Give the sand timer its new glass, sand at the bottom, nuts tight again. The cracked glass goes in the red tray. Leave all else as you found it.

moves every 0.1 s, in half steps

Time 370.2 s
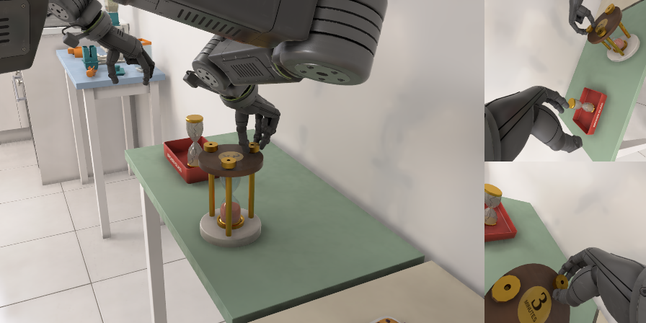C525 R508585460500600500565500576022t512520605i520556606m505555605r492535547l482535543e525518377 L442568508497595531400500490050t513493605i520429606m505430605r492466556l482468550e350508514

R503498497497414500500t500499500i500503500m500503500
R501500499499388501500t500499500i500503500m500503500
R501500499500382503500t500495499i500506500m500506500r500500502l500499501e517422498
R500498497503390503500t500496500r500500503l500498504
R500496497504406502500l500499503e507414545
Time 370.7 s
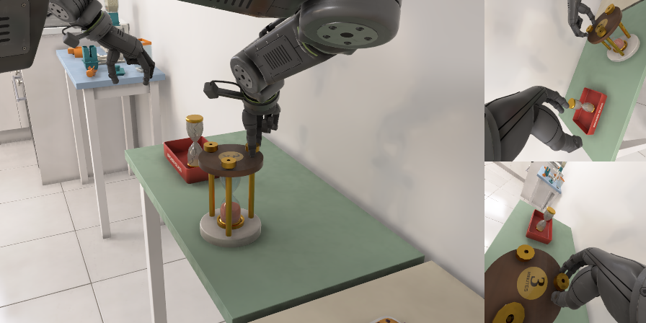C525 R508586460500600498501502600033t513516604i520562606m505562605r492535549l482534544e528506375 L442568508497595531401500490050t513493605i520429606m505430605r492466556l482468550e350508513

R500494500503422500500r500499505l501499503e502440542
R501494501501428499500l501500504e498496521
R499494501501422499500r500500504
R496496498501408501500r500500502
R494496497503388503500l500500501
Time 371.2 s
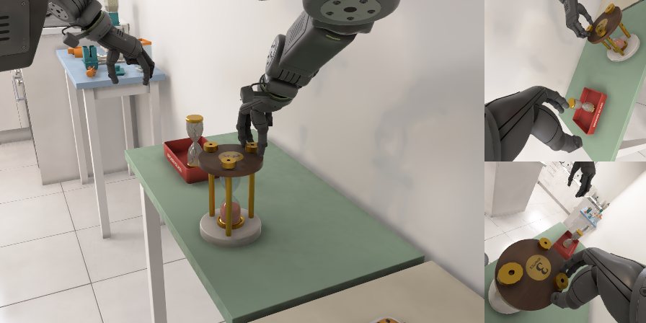C525 R508586460502600498446502584035t513515605i520563606m505563605r492534555l482533549e528504378 L442568508497595531400500490050t513493605i520429606m505430605r492466556l482468550e350507513

R496496498501376504500
R496498501501374504500e475538581
R496498501501390504500
R496498501501426501500
hold
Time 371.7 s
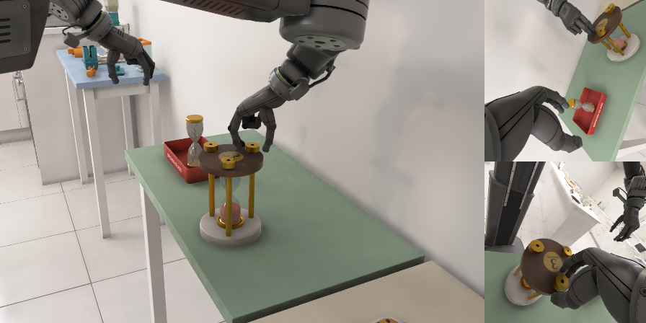C525 R508586461499600500402499521035t513515605i520563606m505563605r492534555l482533550e524513391 L442568508497595531401500490050t513493605i520429606m505430605r492466556l482468550e350508513

hold
hold
R502500496
Rt500502500i500498500m501499500
Rt500506500i500492500m501494500
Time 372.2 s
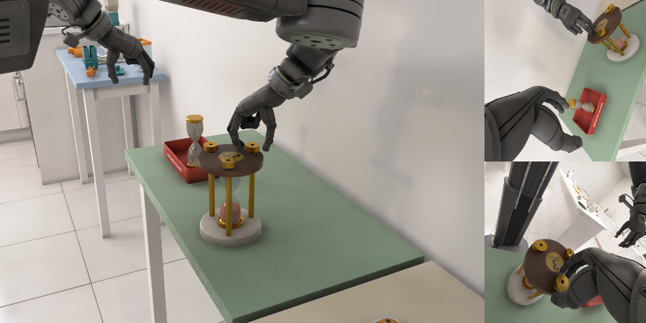C525 R508585460500600500401500516035t513516605i520563606m505562605r492534555l482533550e524513392 L442568508497595531400500490050t513493605i520429606m505430605r492466556l482468550e350508513

Ri500494500m500490500
R497498497500502500500t500506500i500494500m500495500
R499498496500504500500t500505500i500495500m500495500
Rt500502499i500498499m500498499
Rt501508497i499496498m500495498r500500499l500500499
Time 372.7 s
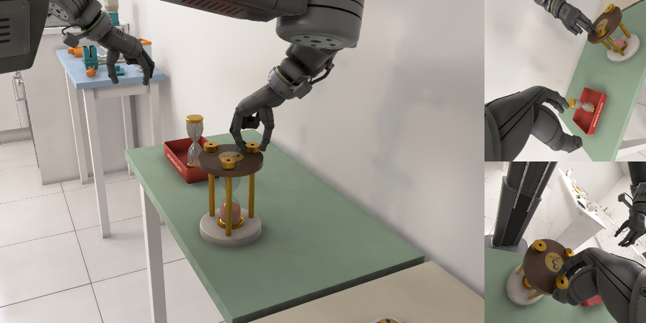C525 R507585461500600500402500517022t512521605i520556606m505555606r492534555l482533550e524513392 L442568508497595531400500490050t513493605i520429606m505430605r492466556l482468550e350508513

R500498497500502500500t501514496i499493498m499493497r500500497l500500498
R500498497500504500500t502517495i499492498m499492497
R497496497500530500500m500492497r500500497l501500498
R497496497501566499500i498491498m500491497l501500498e517486451
R497496497501600499500r500500498
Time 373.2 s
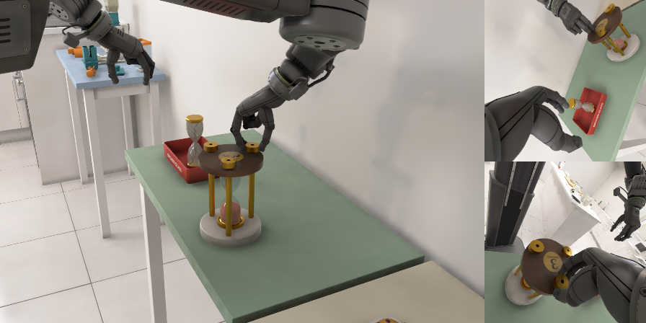C525 R508586461500600499405500531019t513523604i520555605m505554605r492534552l483533547e525512389 L442568508497595531400500490050t513493605i520429606m505430605r492466556l482468550e350508513

R499496496501620499500r500500498l500500498
R499496496503620500500e518450447
R500498497503610500500r500500498l500500498
R500498497501596501500e509432497
R500498497503584503500e504470490
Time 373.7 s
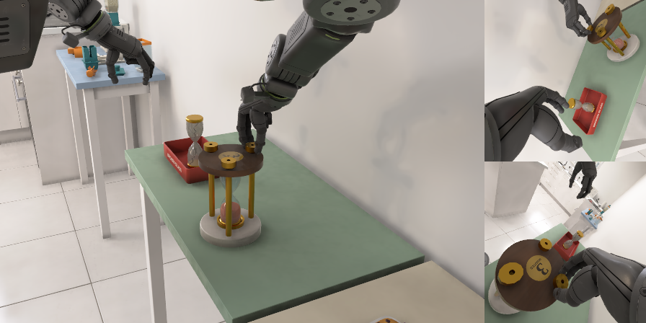C525 R508586460501600499456502590019t513523604i520556606m505554605r492533549l482533544e529502379 L442568508497595531401500490050t513493605i520429606m505430605r492466556l482468550e350508513

R500498497503576503500i499491497r500501499l500501499
R501496499503578503500
R501496499501588499500
R501496499501604499500
R500496497503616497500r499501499l500501499e482576504
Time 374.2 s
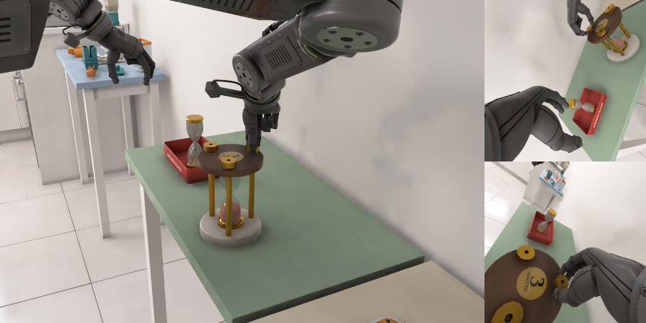C525 R508586460499600499513502599019t512523604i520555605m505554605r492534548l482534543e528510373 L442568508497595531400500490050t513493605i520429606m505430605r492466556l482468550e350508513

R499498499503620497500e481562532
R499498499503598497500
R499498499501560499500e491520534
hold
hold
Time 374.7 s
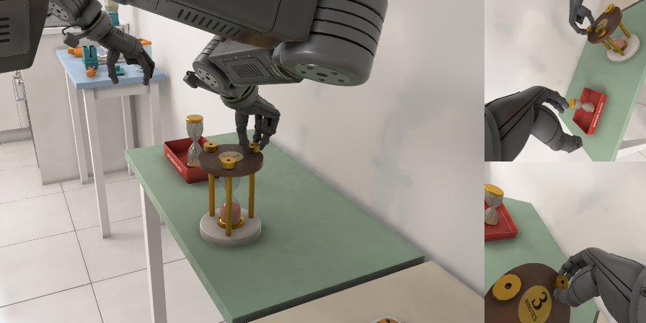C525 R508586460500600500566500575019t512522604i520555605m505554605r491535547l482535543e525519377 L442568508497595531400500490050t513493605i520429606m505430605r492466556l482468550e350508513

hold
hold
R501498499t502512497i499494499m500494498r500501500
R501498499500494500500t501503499i500498499m500498499r500501500
R503498497500464500500t500499500i500501500m500501500r500499500
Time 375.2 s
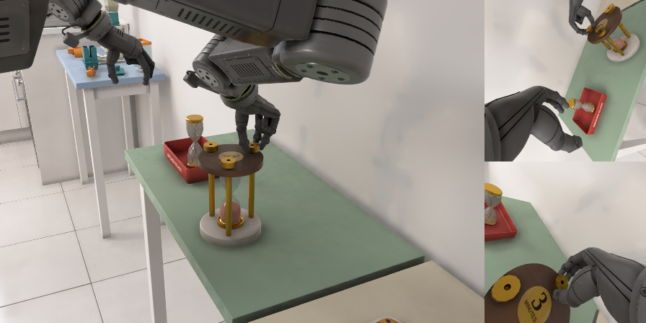C525 R508586460500600500566500576021t512521604i521555605m505554605r491536547l482535543e525518378 L442568508497595531400500490050t513493605i520429606m505430605r492466556l482468550e350508513

R503496497500428500500t500499500i500502500m500502500r500499500
R503498497500396500500t500499500i500502500m500502500e518444469
R503498497500380500500t499499500i500503500m500503500
R500498497501386501500t500495500i500506500m500507500r500500501l500500501
R500498497501400501500t500496500r500500503l501498502
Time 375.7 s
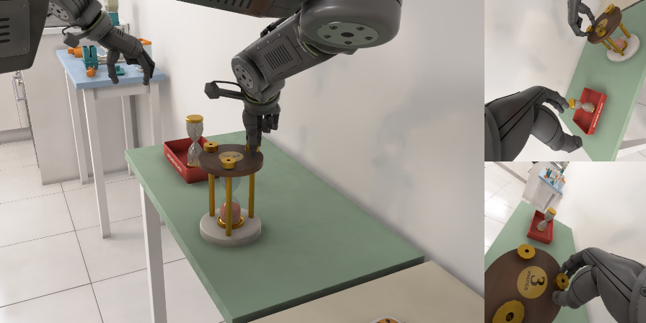C525 R508586460500600498499502600031t512517604i521561605m505560605r492535548l482535543e528508374 L442568508497595531401500490050t513493605i520429606m505430605r492466556l482468550e350508513

R500496500503416500500r500499503l500499503e505428543
R501496501501426499500r500499505l501498504e501472524
R501494501501424499500i499501500l500499505
R496494498501414501500r500500503
R494494497501394504500r500500502
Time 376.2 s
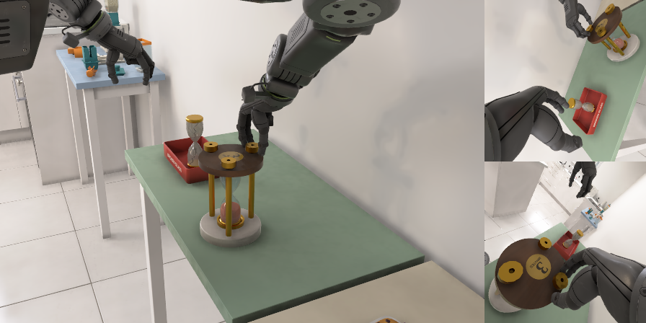C525 R508586460502600498445502584035t512515604i520563605m505563605r492534554l482533549e528504378 L442568508497595531400500490050t513493605i520429606m505430605r492466556l482468550e350508513

R494496497501378504500r500500502
R494498500501374504500e475546576
R496500501503380503500
R496498501501414501500
hold
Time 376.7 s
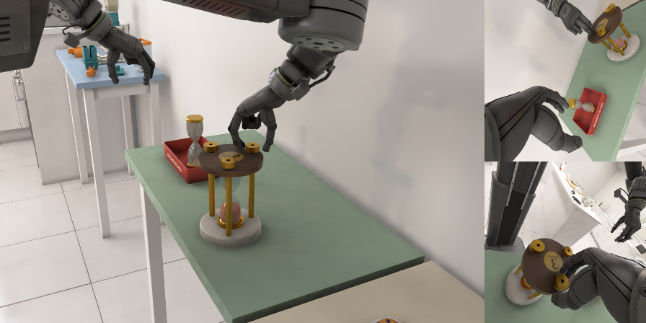C525 R508586461500600500402500521035t512515604i520563605m505563605r492534555l482533550e524513390 L442568508497595531401500490050t513493605i520429606m505430605r492466556l482468550e350507513

R499498496500482500500
hold
hold
hold
Rt500505500i500495500m500495500
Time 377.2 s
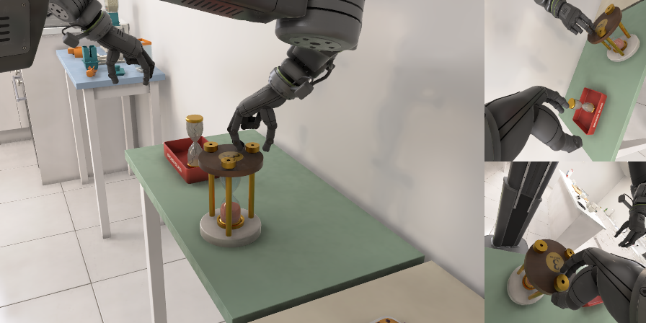C525 R508586460499600500401499516035t512516604i520563605m505563605r492534555l482533550e524513392 L442568508497595531400500490050t513493605i520429606m505430605r492466556l482468550e350507513

R499500499499502499500t500511500i500489500m500490500
Rt501504500i500498500m500498500
R499498499501504499500t501509498i500497499m500496498r500500498l501500499
Rt501513496i499494498m500494497l501500498
R499498499500504500500t501515495i499493498m500493497r500500497
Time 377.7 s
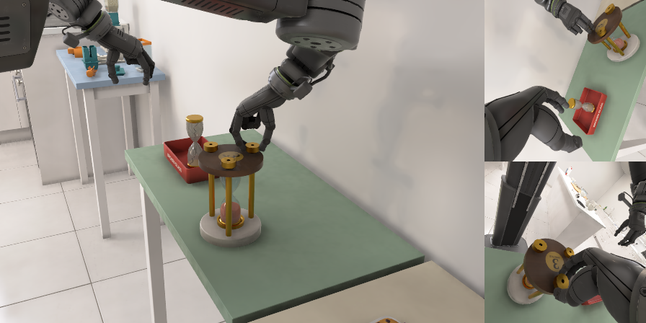C525 R508586460500600500402500518020t513524604i520557605m505556605r492534554l482533548e524513391 L442568508497595531400500490050t513493605i520429606m505430605r492466556l482468550e350507513

R497498497500504500500t501515496i499492498m500493498l501500498
R497498497500510500500r500500498l500500498
R497498497500538500500r500500498l500500498e511490471
R497496497500574500500r500500498l500500498
R497496497500606500500
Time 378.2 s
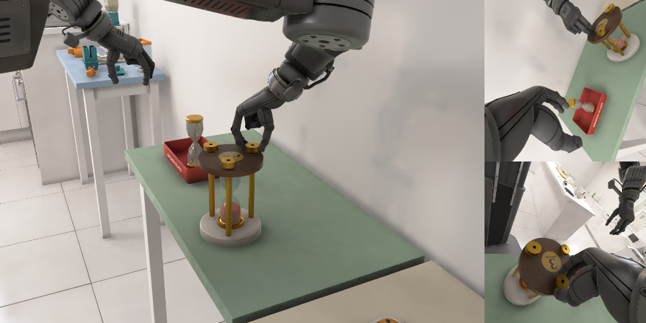C525 R508586460501600499410501543020t512523604i520556605m505555605r492533550l482533545e525512387 L442568508497595531400500490050t513493605i520429606m505430605r492466556l482468550e350508513

R497496497501620499500t502515495r500500498l500501498e520464428
R499498499503618500500e517444454
R500498497503608500500
R500498497503594503500r500501499l500501499e507452493
R499498499503582503500
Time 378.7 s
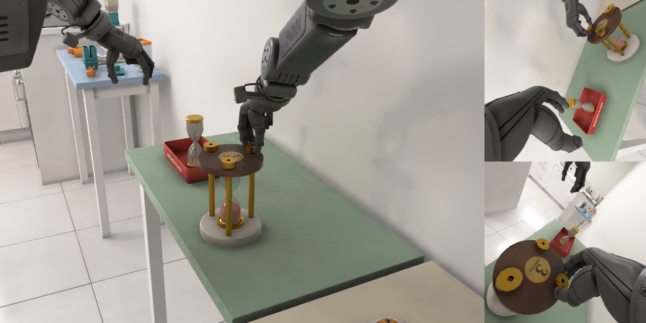C525 R508586460501600499465502594020t513524604i520557605m505556605r492534548l482534543e529501379 L442568508497595531401500490050t513493605i520429606m505430605r492466556l482468550e350507513

R500498500503578503500
R503496500503580500500
R503496500501594499500t503514496r500501499l500501500
R501496499501608499500
R500496500503616497500e481572512
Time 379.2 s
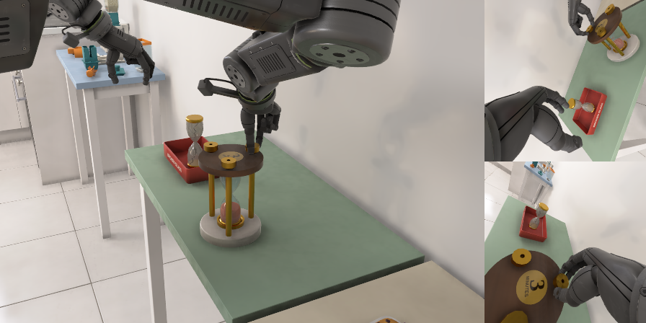C525 R508586460499600498528502596020t513524604i520556605m505556605r492535547l482535543e527512372 L442568508497595531401500490050t513493605i520429606m505430605r492466556l482468550e350508513

R500498500504612499500e482552536
R500498500504582499500
hold
hold
hold
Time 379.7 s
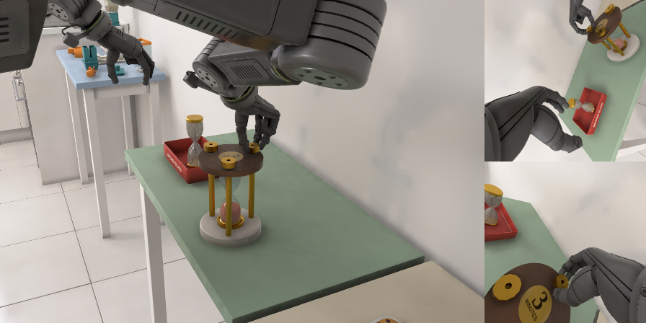C525 R507586460500600501566500575020t513523604i520556605m505555605r492535547l482535543e525520377 L442568508497595531400500490050t513493605i520429606m505430605r492466556l482468550e350508514

hold
R501498499499500499500
hold
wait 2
R501498499500498500500t501508498i499497499m500497499
R501498499500492500500t500501500i500500501m500499500
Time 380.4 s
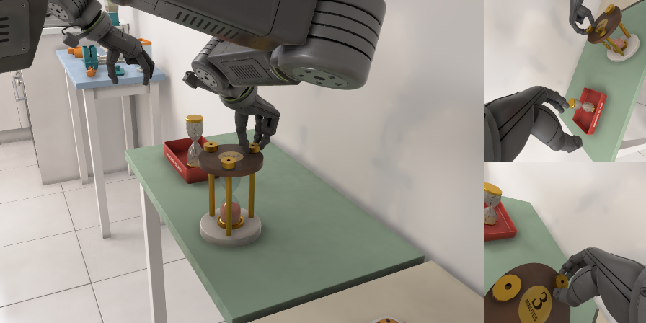C525 R508586460500600500567500574020t513523604i520556605m505555605r492535547l482535543e525520377 L442568508497595531400500490050t513493605i520429606m505430605r492466556l482468550e350508513

R503498500500462500500t500499500i500501500m500501500
R503498500499430501500t500499500i500502500m500502500e513464473
R503498497499398501500t500499500i500503500m500503500
R503498497500384500500t500499500i500503500m500503500e520424489
R501498499501386501500t499496500i500504500m500505500r500499503l500498502
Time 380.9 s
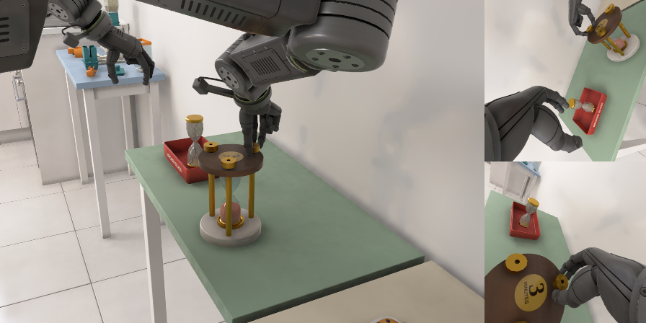C525 R508586460500600499524501597026t513520605i520559605m505558605r492535547l482535543e527512373 L442568508497595531400500490050t513493605i520429606m505430605r492466556l482468550e350508514

R499498499501398501500m500505500l500499502
R500496500501414501500i500503500r500498504l501498504e504424551
R503494500503426500500r500500505l500500503e501460533
R503494503503424500500r500500504l500500502
R497494500503414500500l500500501
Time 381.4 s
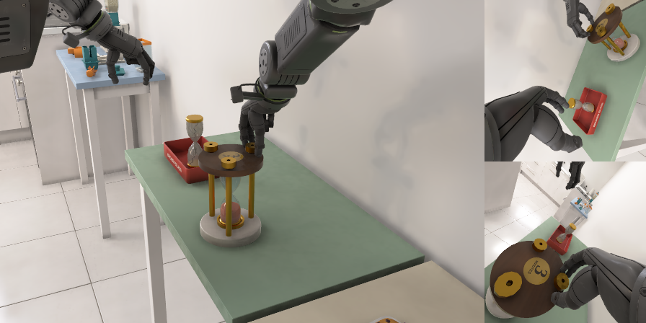C525 R508586460501600498462502592035t512516605i520563605m505563605r492534554l482534547e529500379 L442568508497595531401500490050t513493605i520429606m505430605r492466556l482468550e350508513

R496494498501394501500r500500502l501499503
R496496498503380503500
R496498501503376503500e477546572
R496500501503384503500
R497498500501418501500
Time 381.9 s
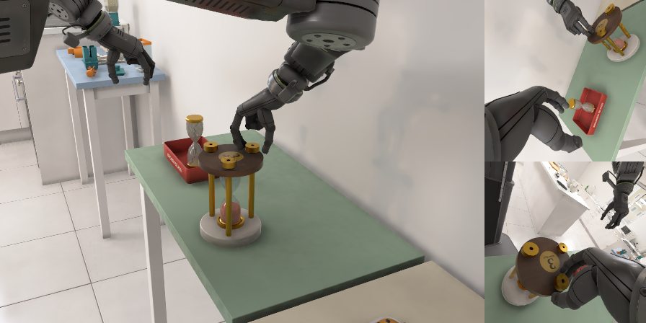C525 R508586460500600500407500538035t512516605i520563605m505563605r492534556l482533550e525512387 L442568508497595531401500490050t513493605i520429606m505430605r492466556l482468550e350508513

R499498499500454500500
hold
hold
R499498496500500500500
hold
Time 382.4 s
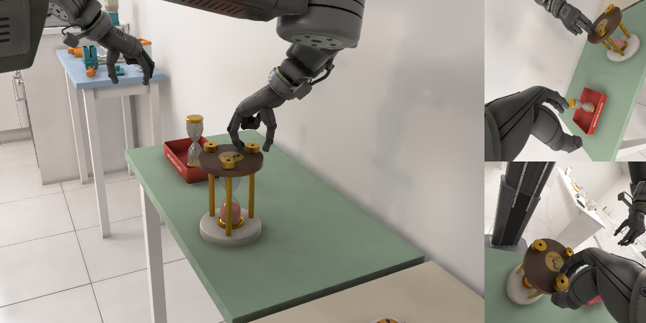C525 R508586461500600500402500518035t512516605i520563605m505563605r492534556l482533550e524513392 L442568508497595531400500490050t513493605i520429606m505430605r492466556l482468550e350508513

Rt500505500i500495500m500496500
Rt500511500i500490500m500490500
R499500496500502500500t500504499i500499500m500499500
Rt500501500i500499500m501500500
R499500496500504500500m500496500
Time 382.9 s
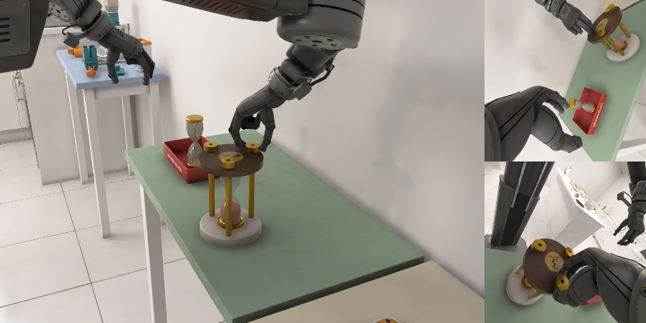C525 R508586460500600500402500519025t512521604i520559605m505559605r492534556l482533550e524513391 L442568508497595531400500490050t513493605i520429606m505430605r492466556l482468550e350508513

Rt501505499i500496499m500497499
R499498499500504500500t501511497i499494498m500495498r500500498l500500498
Rt501515496i499493498m500494498
R499498499500520500500t501511497i499495499m500496498r500500497
R499496499501552499500m500496499l501500498e514486462
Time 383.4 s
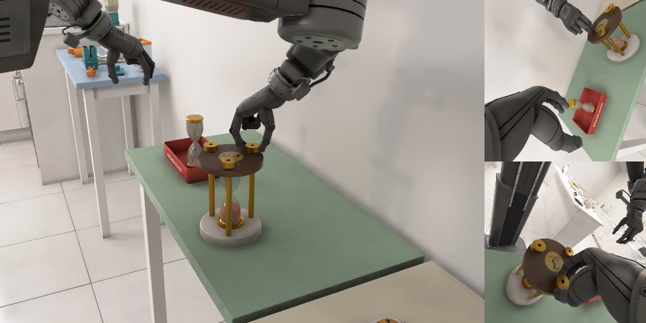C525 R508586460500600500403500523020t512523604i520556605m505556605r492534554l482533548e524513391 L442568508497595531400500490050t513493605i520429606m505430605r492466556l482468550e350508513

R497496497501588499500r500500498
R497496497501614499500r500500498l500500498
R497496497500620500500r499500498l500500498e518456444
R499498499501610501500t501512497i499494499m499494498r499500498
R501498499501596501500t502514496i499492498m499493497r500500498l500500498
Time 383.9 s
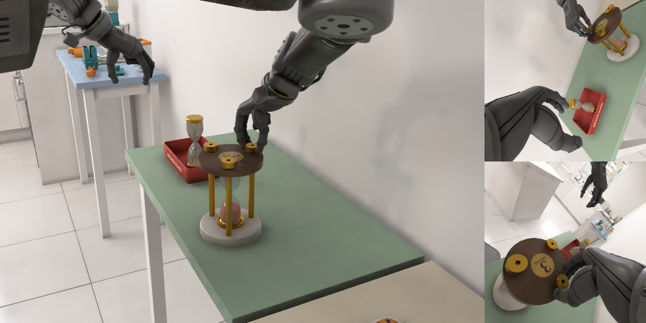C525 R508586460501600499442502581020t512523604i520556605m505556605r492534550l482533545e528505379 L442568508497595531401500490050t513493605i520429606m505430605r492466556l482468550e350508513

R501498499503582503500r500501498e506454497
R500496500503574503500t501514496m500494498r500501498l500501499
R501496499503574503500l500501499
R503496500503580500500
R504496499501594499500
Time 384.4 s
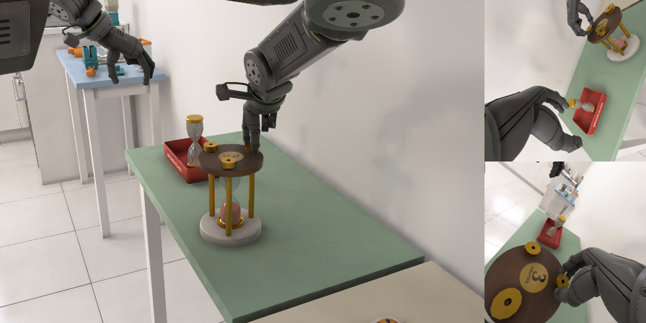C525 R508586460499600499494501600020t512523604i520556605m505555605r492534548l482534544e529505375 L442568508497595531400500490050t513493605i520429606m505430605r492466556l482468550e350508514

R503496500503606497500
R500498500503614497500r500501499l500501499e481566518
R500498500503604497500e485542536
R500498500504570499500
hold
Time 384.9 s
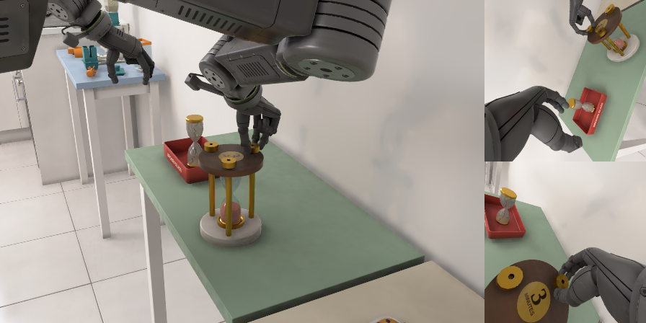C525 R508586460500600500560500580020t512523604i520555605m505555605r492535547l482535543e526517376 L442568508497595531401500490050t513493605i520429606m505430605r492466556l482468550e350508514

R501498499501512499500
hold
hold
Rt502513496i499494498m500496498r500501500
R503498497499492501500t501506499i499498500m500498500
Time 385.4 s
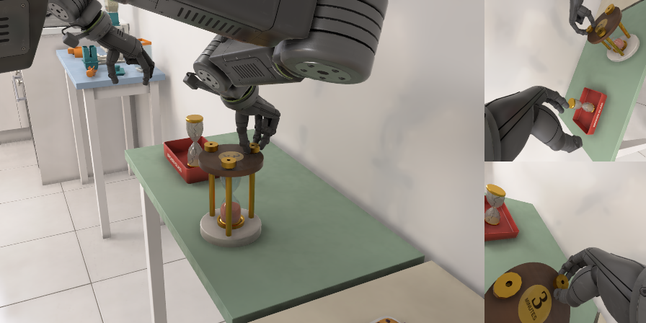C525 R508586460500600501564499577020t512522604i520555605m505555604r492536547l482535543e525518377 L442568508497595531400500490050t513493605i520429606m505430605r492466556l482468550e350508513

R504498499499462501500t500499500i500501500m500501500r500499500
R504496499499428501500i500501500r500499500
R503498497500398500500t499499500i500502500m500502500e518440475
R503498497500384500500t499499500i500503500m500503500
R500498497501390501500t500496500i500505500m500505500
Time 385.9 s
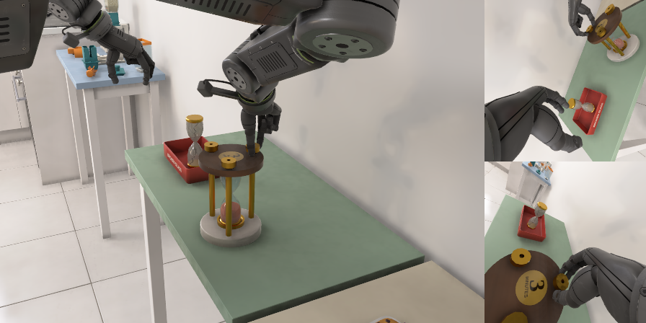C525 R508586460500600498513502599026t512519605i520559605m505558605r492535547l482535543e528510374 L442568508497595531401500490050t513493605i520429606m505430605r492466556l482468550e350508514

R500498497501404501500i500505500m500505500r500498502l500499503e509414538
R500496500503420500500m500504500r500499505l501498503e503434544
R501494501503430500500l500499505e499474528
R501494501503428500500r500500503l500499503
R497494500501420501500m500501501r500500502
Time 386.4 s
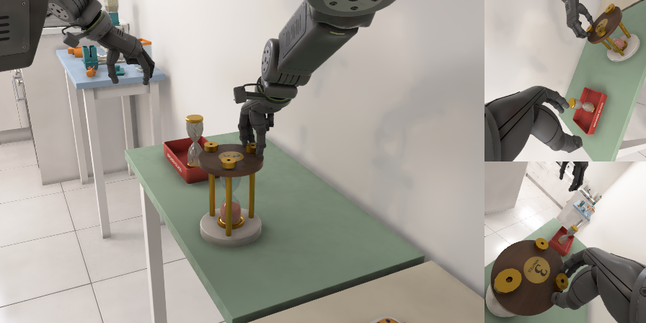C525 R508586460501600499457502590034t512516605i520563605m505563605r492534552l482533548e529501379 L442568508497595531400500490050t513493605i520429606m505430605r492466556l482468550e350507513

R497496497501400501500r500500502l500500501
R496496498503384503500l501500501
R496496498503376503500r500500502l501500501
R496498501503382503500l500500501e475532581
R497498500501414501500l500500501
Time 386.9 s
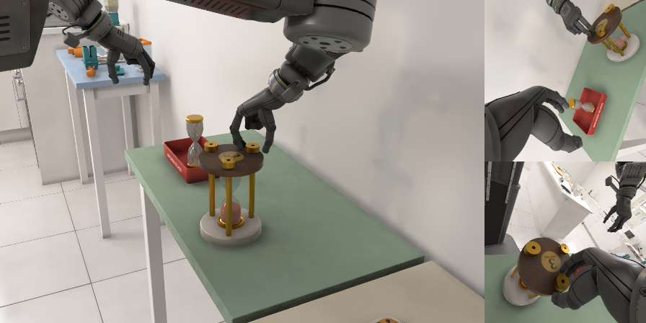C525 R508586460500600500406500533035t512516605i520563605m505563606r492534555l482533549e525512386 L442568508497595531401500490050t513493605i520429606m505430605r492466556l482468550e350507513

R497498500500450500500l500500501
hold
hold
hold
hold
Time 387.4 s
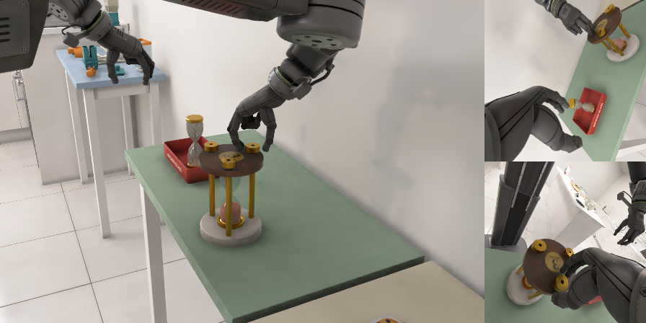C525 R508586460500600500402500519035t512516605i520563605m505563606r492534555l482533550e524513392 L442568508497595531401500490050t513493605i520429606m505430605r492466556l482468550e350508513

R500500497
hold
R500500497
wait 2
R500500497t501505500i500496500m500495500
R499500499500502500500t501510500i500490500m500489500
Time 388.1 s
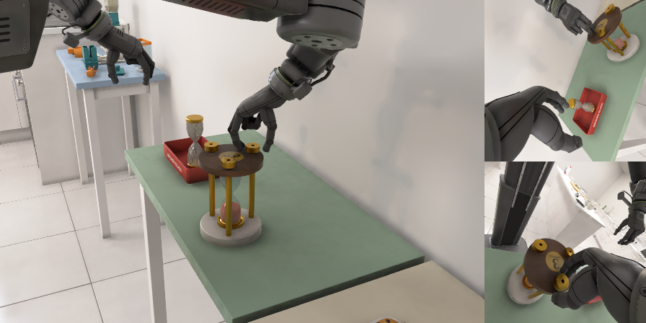C525 R508586460500600500402500519033t512517605i520562605m505562606r492534555l482533550e524513392 L442568508497595531400500490050t513493605i520429606m505430605r492466556l482468550e350508513

R499500499t501504499i500498500m500498499
R499500499500504500500t501509498i499496499m500496498r500500499l500500499
Rt501513496i499494498m500495497r500500497l501500498
R499498499500504500500t501515496i499493498m500493498
R499498499i499492498r500500498l501500498
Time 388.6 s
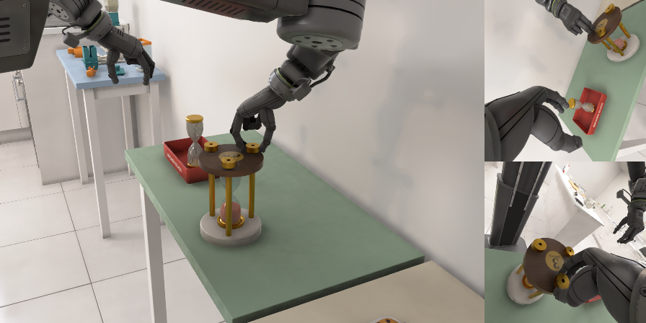C525 R508586461500600499402500521020t513524604i520557605m505556604r492534553l483533548e524513391 L442568508497595531400500490050t513493605i520429606m505430605r492466556l482468550e350508513

R499498499500510500500t501514496r500500498l500500498
R497498497501538499500m500494498r500500498l500500498
R497496497501574499500r500500498l500500498e518486444
R497496497501604499500
R499496496501620501500t502510498i499496499m500497499r500500498l500501498e521456435
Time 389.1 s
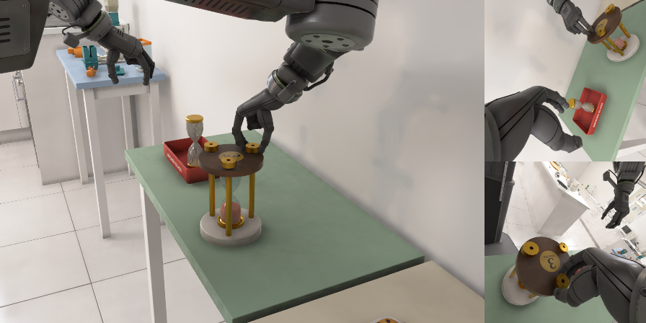C525 R508586460501600499415502552020t512524604i520557605m505556604r492533550l482533545e526511384 L442568508497595531400500490050t513493605i520429606m505430605r492466556l482468550e350508513

R500498497501616501500t502511497i499495499m500496499
R501498499501604501500t502513496i499494498m500495498r499501498
R501498499503588503500t502514496i499492498m499493498l500501499e506448500
R500498500503578503500
R500498500503574503500r500501499
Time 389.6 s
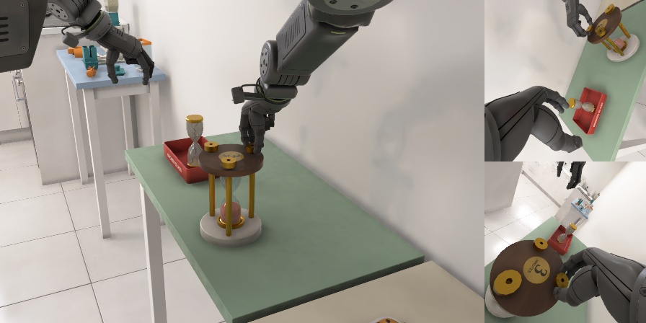C525 R508586460500600499470501595020t513524604i520557605m505555605r491534548l482534543e529500379 L442568508497595531401500490050t513493605i520429606m505430605r492466556l482468550e350507513

R501496501503576500500l500501499
R503496500501588499500t501513496i499494499m500496498r500501499
R503496500503602497500t501515495i499493498m501495498r500501500
R500498500503612497500r500501500
R500498500503610497500m500495498e481562526
